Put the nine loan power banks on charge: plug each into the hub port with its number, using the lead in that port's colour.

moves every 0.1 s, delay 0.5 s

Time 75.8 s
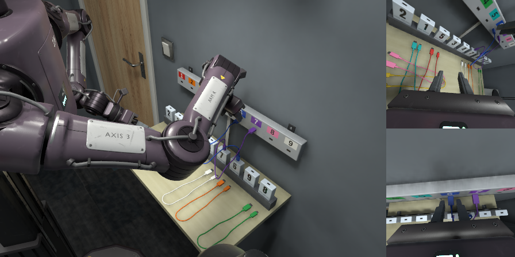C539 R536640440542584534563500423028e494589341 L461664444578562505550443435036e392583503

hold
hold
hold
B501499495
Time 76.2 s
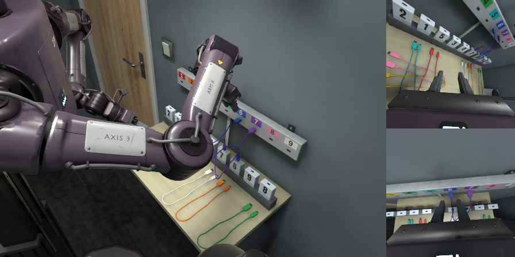C539 R532629436541584534563500423028e495587340 L461664444578562505550443435036e392583503

B504497481
B507495464
B509493453
B509493454
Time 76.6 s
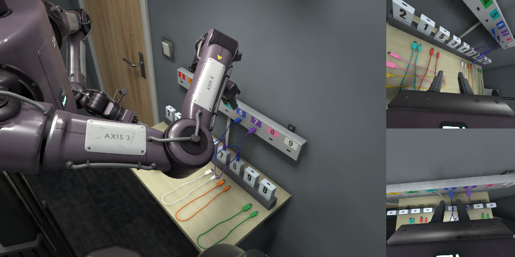C539 R531627436541585534563500423028e495587340 L461664444578562505550443435036e392583503

B507495466
B503498485
hold
hold
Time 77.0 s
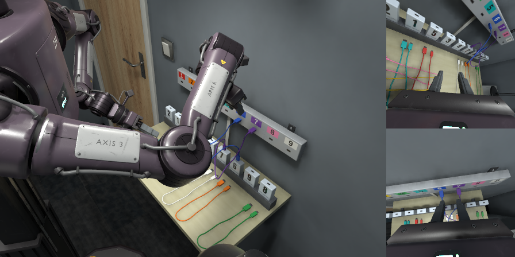C539 R537627425544585530557500418028e495587334 L468664439578562499545442432036e401584502

hold
hold
hold
hold
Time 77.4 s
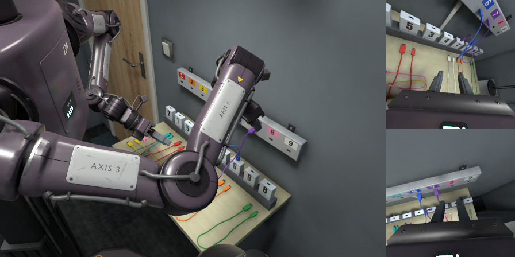C539 R545628410546585527550501414028e494587323 L477664430578563493539443428036e417583500

hold
hold
hold
R494501493500499500508 L501499496495496500487
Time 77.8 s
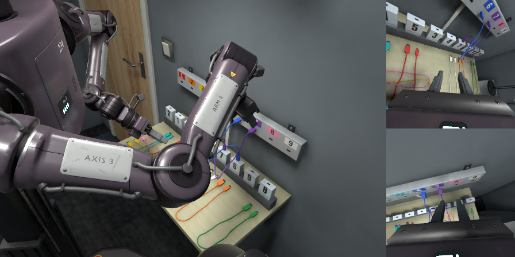C539 R544627412546585527551500414028e494587323 L476664431578562493539443428036e417584500

R491504484501498500500e500503480 L506499491490492501500
R486508474502497500500e501499465 L510501486484487502500
R481511467503496500500e499497455 L512501482479483503500
R475515462503495500500 L514501480474479504500
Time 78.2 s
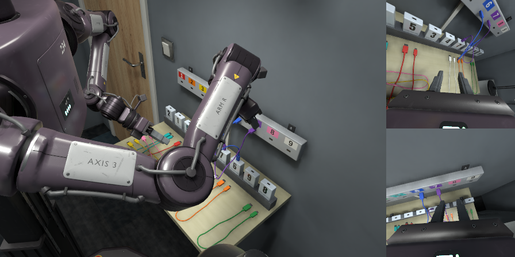C539 R544627411546585527550500414028e494587323 L476664431578562493539443428036e417583500

R471517458503494500500 L516502479471477504500
R470517456503493501500 L516503478469475504500
R470517456503493500500 L516502478469474504500
R469518455503493500500 L516502478469474504500
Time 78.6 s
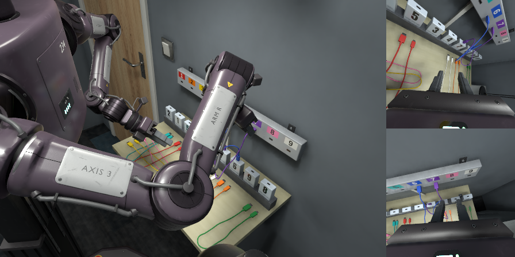C539 R539631402545584531554502416036e493587309 L481665426577563493553430452024e420588498

R470518455504493500500 L517502478469475504500e513513489
R471518456504492501500 L517502478469475504500
R471518457503491501500 L517502478469474505500
R473516463502489502500 L516502479469474505500
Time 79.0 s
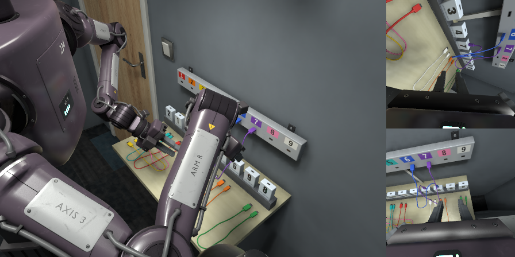C539 R526639383541582539562506422036e483593284 L488666417576564492565424509023e426595494

R476513471502488504500 L517503479469474505500
R483509480501489504500 L519505480471474506500
R488507487501492503500 L523506480472473507500
R494504493501496502500 L529510480475472510500
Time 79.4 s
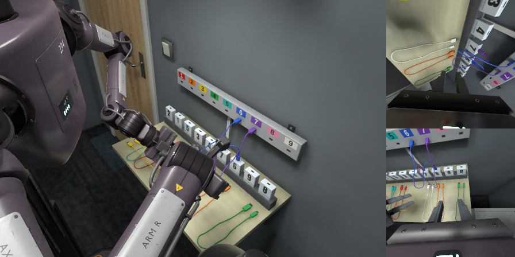C539 R513647364535580548571510430036e463590260 L496667407575565491554446564023e430602488

L534514481480473512500
L538517484486473514500
L541520486490473516500
L542521488494475516500
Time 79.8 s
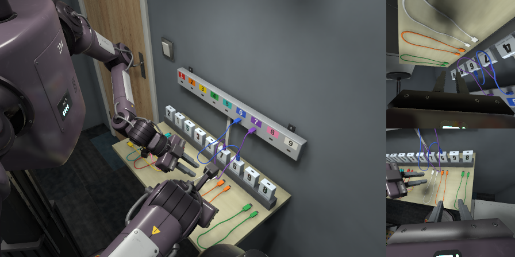C539 R506651354523581554580515443036e454584252 L506669398573568492523486596023e431611480

L540521489498477515500
L537518490500479513500
L532514491500482510500
L524510494501486507500
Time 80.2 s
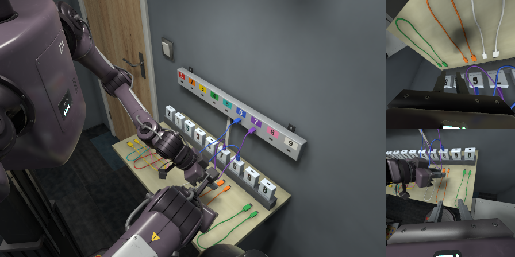C539 R505652353522581555581516444036e453583251 L523677391559581503482510598023e432627457

L516506497501490504500
L508501500501495502500
hold
L500498502
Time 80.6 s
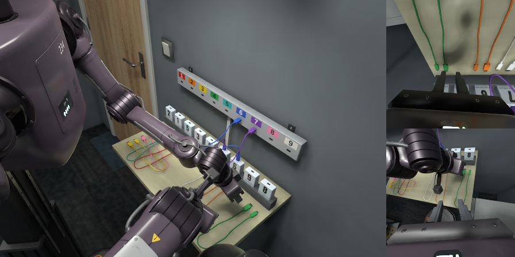C539 R505652353522581555581516443036e453583251 L538686386539591516453505588023e442629436

R498499501
hold
hold
hold
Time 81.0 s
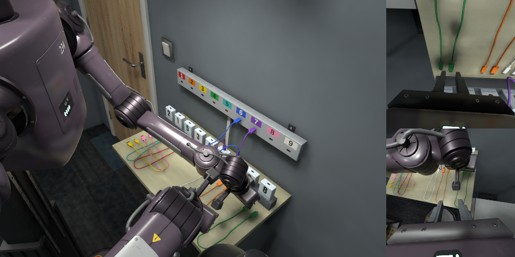C539 R505652353522581555581516443036e453583251 L544688385531593522442500581023e452624423

hold
R499500502 L498499502
R499500503 L498499503
hold
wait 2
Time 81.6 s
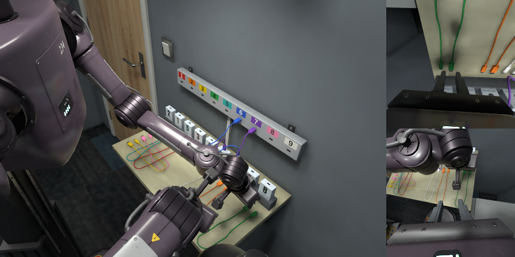C539 R505652353522581555581516443036e453583251 L544688385531593521442501581023e452624423

L500505502500500500505
L501511503
L501516503500500499500
L502517503
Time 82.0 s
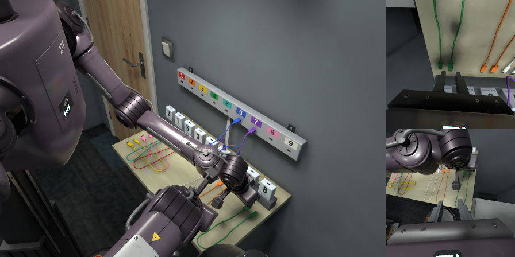C539 R505652354522581555581516444036e453584251 L544688385531593521442501581023e452624423

L502515503
L501510502
L500505502
hold
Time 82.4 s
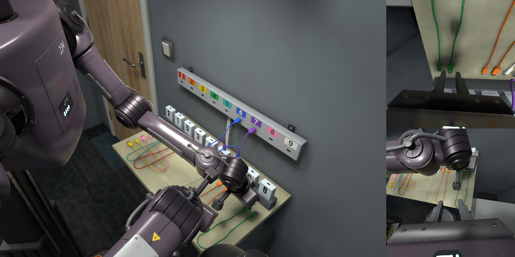C539 R505652354522581555581516443036e453584251 L545693386531592522442501581023e453623422

L498499501
L498499501500500500472
hold
hold
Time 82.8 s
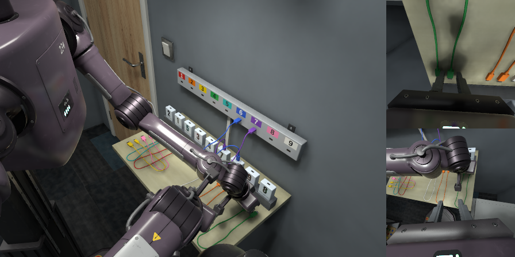C539 R505652354522581555581516443036e453584251 L546698387532592522442501581028e454622420

hold
hold
hold
hold
hold
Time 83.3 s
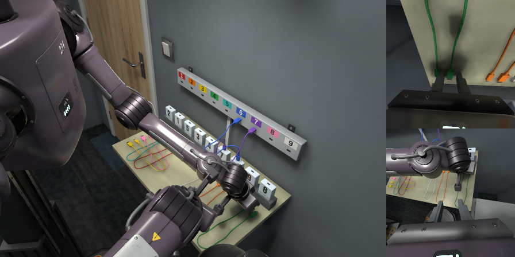C539 R505652354522581555581516444036e453584251 L546698387532592522442501581028e454622420

L499490501
L500479501500501499500
L504467501500505498500
L510458501501510496500
L517450500502515494500
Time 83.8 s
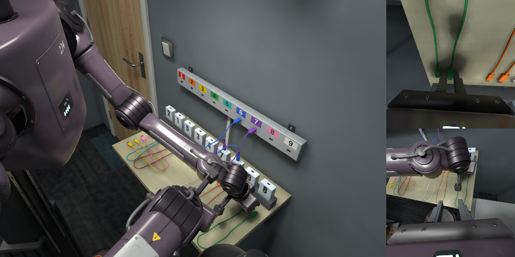C539 R505652354522581555581516443036e453584251 L546698387532592522442501581015e454622420

L520447499503518492500
L520445499503516491500
L517445499502511491500
L513444501500504492500
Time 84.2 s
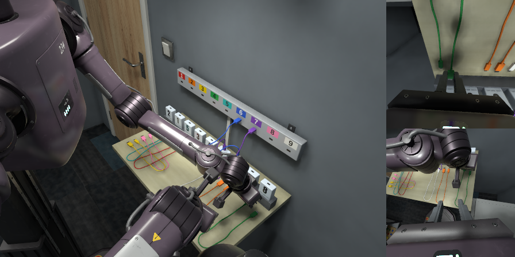C539 R505652354522581555581516444036e453584251 L548685386537591519449502586015e453624425

L510443502498498492500
L506442504496493492500
L503442505494489493500
L502443506492486493500
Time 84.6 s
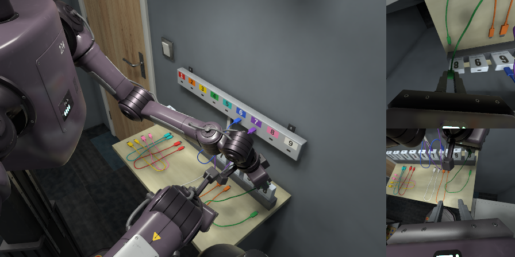C539 R505652354522581555581516444036e453584251 L557661386551585513470504595015e455622432

R499500501499499499496 L501443506491484493500
R498501503498495495500 L500445506492485494500
R498502504496491489500 L499448505493488495500
R497504506493486482500 L499453503495492496500
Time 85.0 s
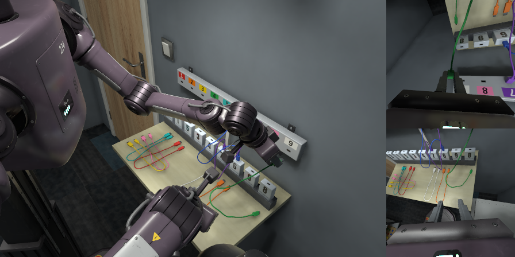C539 R505652354522581555581516444036e453583251 L561636387560579513462513592015e460618434

R496506508490482476500 L497458502497496498500
R496508510488478472500 L492462502499498498500
R495508511485476469500 L486463502500499497500e507491499
R496508511483476468500 L484464502499498495500
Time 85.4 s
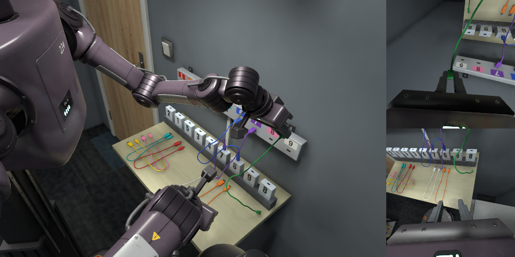C539 R505653355525580554586508449036e453584251 L561612389564575517446528579015e467611435

R496507511481476469500 L483463502498498492500
R496507510480478470500e502512506 L483465503498498490500
R497507509481479472500 L482467503498497489500
R499507508480480472500 L481467502498497489500
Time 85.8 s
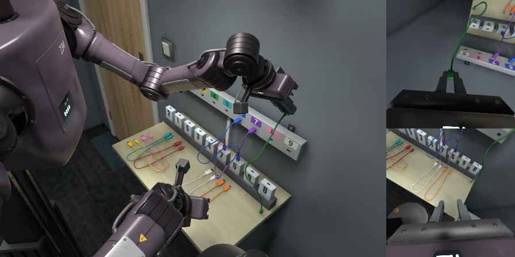C539 R504656358540577550592465481032e452587252 L559595389566573518444532576015e472606434

R499507507479480472500 L479466502498498488500
R500507506478480471500 L478465502498498488500
R502508506477480470500 L479465502497498488500
R504509504476481470500 L481469502497498490500
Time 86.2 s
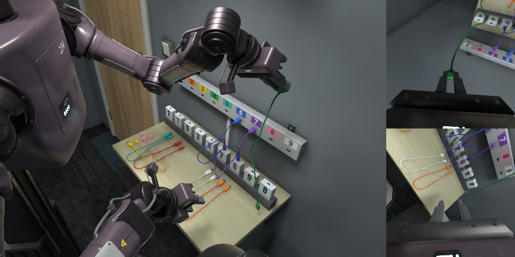C539 R503659362555570546571432519032e451591254 L552582390574565518446541574015e473603438

R505508503475482470500 L484476502498498492500
R505508502475483469500 L487485502499499495500
R505509502474485469500e507515517 L491493501
R504508502474487471500e507514518 L493498501500500499500
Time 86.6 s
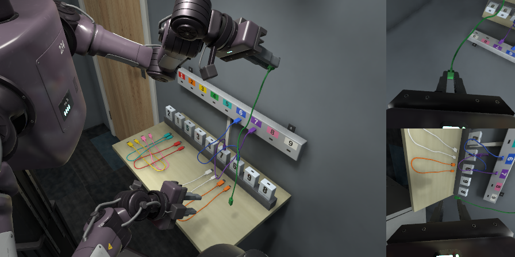C539 R503663365568558545527424559032e452599258 L544567390584551519452552570015e476596445

R504507502477490474500e505513516
R502506501481493479500 L497500502
R501504501485495484500
R501502501490497490500
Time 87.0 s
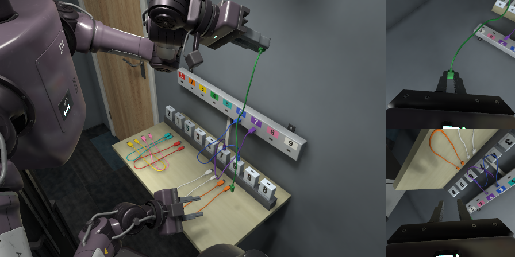C539 R506668366580539546473456586032e455608267 L537558390588543519456559568015e478590449

L498499500
R499500501499500499500
hold
hold
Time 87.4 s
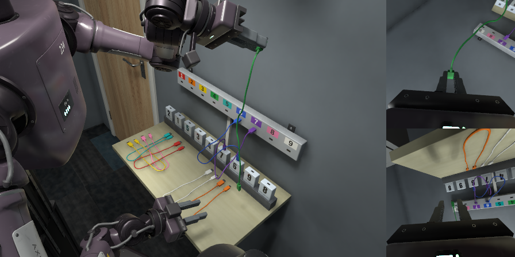C539 R507671366585526546453495588032e456613273 L536558391588543520456559568015e478590450

hold
hold
hold
hold
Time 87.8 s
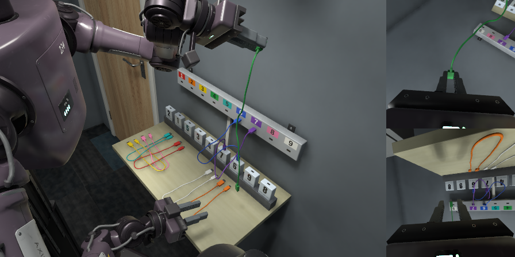C539 R508671366586524546453500588032e456614274 L536558390588543520456559568015e478590450

hold
hold
hold
hold
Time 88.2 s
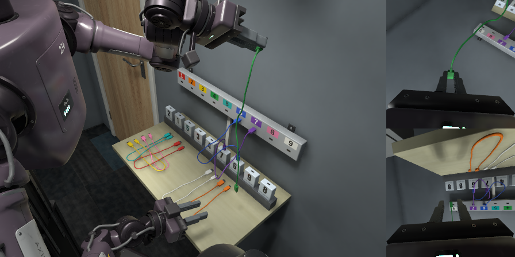C539 R508671366586524546453500588032e456614274 L536558390588543520456559568015e478590450

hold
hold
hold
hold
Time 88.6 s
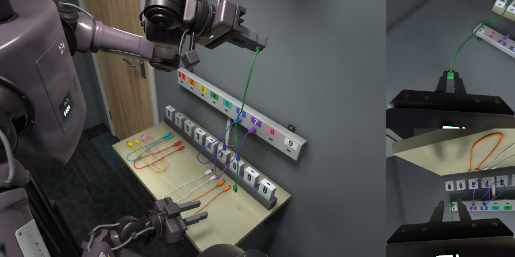C539 R508671366586524546453500588032e456614274 L536558390588543520456559568015e478590450

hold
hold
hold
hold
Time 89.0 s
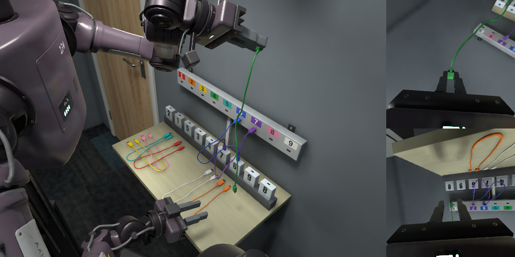C539 R508671366586524546453500588032e456614274 L536558390588543520456559568015e478590450

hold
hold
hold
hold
R506496504499501502500
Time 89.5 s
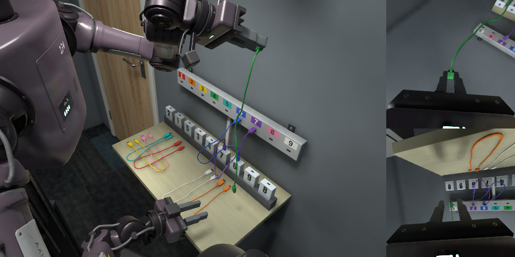C539 R508671366586524546453500588032e456614274 L536558390588543520456559568015e478590450

R514493509498502505500
R524489514497502509500
R529486517497503511500
R532485518497504511500
R530487517497503509500
R525490513498502505500
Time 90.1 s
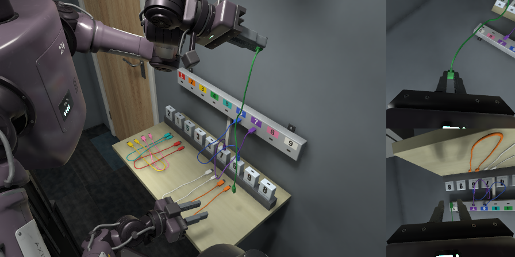C539 R509671367586525545453500588032e456613274 L536558390588543520456559568015e478590450

R518494509e511495507
R509497505
hold
hold
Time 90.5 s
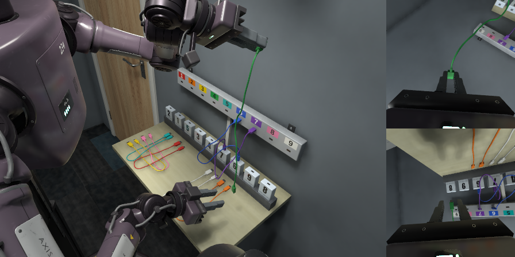C539 R523665374582541539458497591032e465609276 L537558390588543520456559568015e478590450

hold
hold
hold
R501499502499501501500
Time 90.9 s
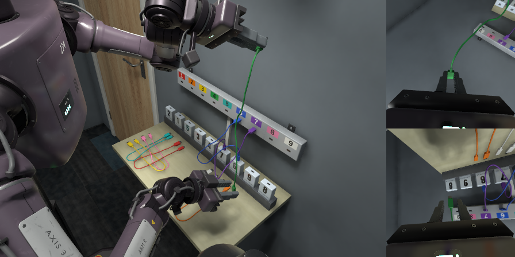C539 R530663378582544538460497591032e468608278 L536558390588543520456559568015e478589450

R503498503498503501468
hold
hold
R499499500
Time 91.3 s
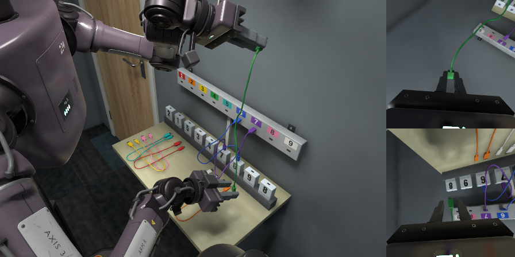C539 R530663377582544538459497591032e468608278 L536558390588543520456559568015e478589450

R499499500
hold
hold
hold
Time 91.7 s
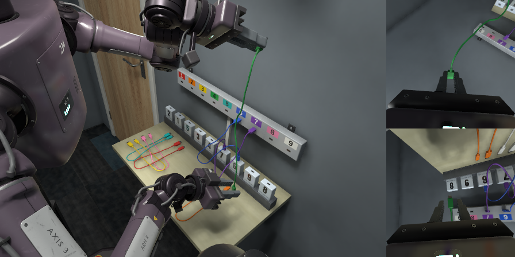C539 R531662378582545535462498592019e468608279 L536558390588543520456559568015e478589450

R493498503 L493498503501501496500
R486496505499500501500 L486495505502502490500
R478495507 L480492507503504485500
R475495509 L477491508503504483500
R479495508 L480493507503503486500
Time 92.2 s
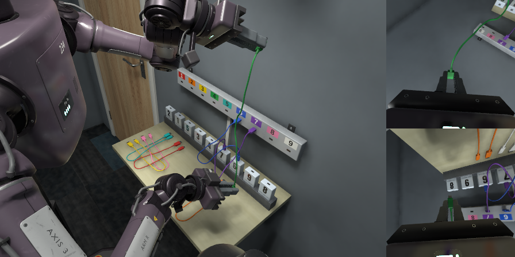C539 R531662378582545535462498592011e468608279 L536558390588543520456559568015e478589450

R485496505 L486495505502503490500
R493498502500501501500 L493498502
hold
R499500499500500500500
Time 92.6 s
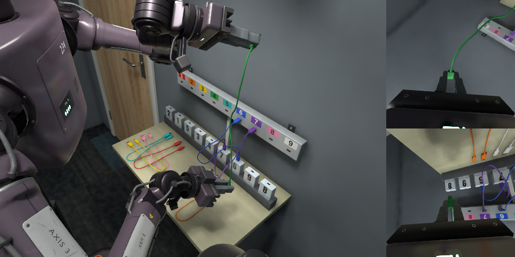C539 R525661380581547535462498592011e468610281 L531556392595527517470563572015e474583463

hold
hold
hold
L497499499500500499500
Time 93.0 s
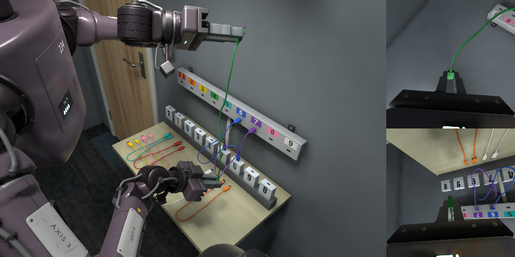C539 R520660382582547534463498593011e468611283 L525554394598514514480564574015e471579470

R498499500 L497499499
hold
R499499500
hold
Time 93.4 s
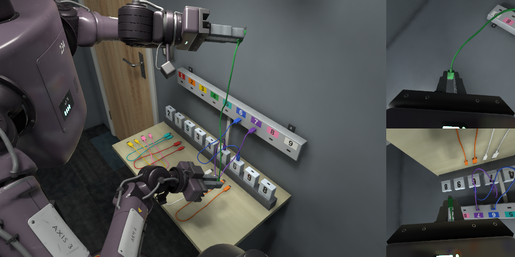C539 R520660382582547534462498593011e468611282 L526554394598515514480564574015e472579470

hold
B499501505
B496504519
B493507536
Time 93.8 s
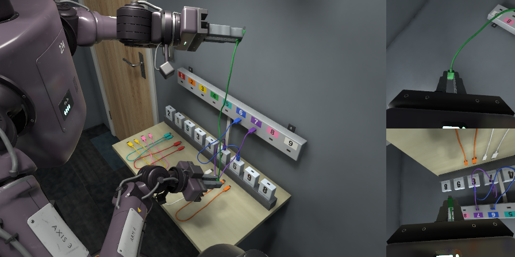C539 R520660382581547534462498593011e468611282 L525554394598514514480564574015e472578470

B491509547
B491509546
L497499503500500500500 B493507535
L500499498 B497504517
hold
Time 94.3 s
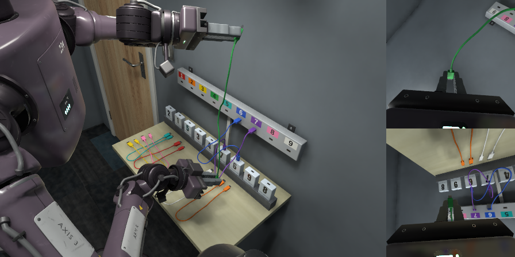C539 R518660389579547539457498590011e471611288 L523554401597514520476564573015e464578475

hold
hold
hold
hold
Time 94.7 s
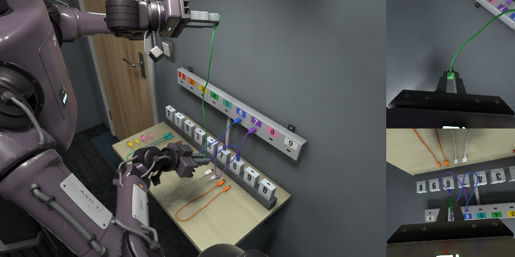C539 R510659406575547546448499585011e476611299 L513554419594514530469565570015e450579484

hold
hold
hold
hold
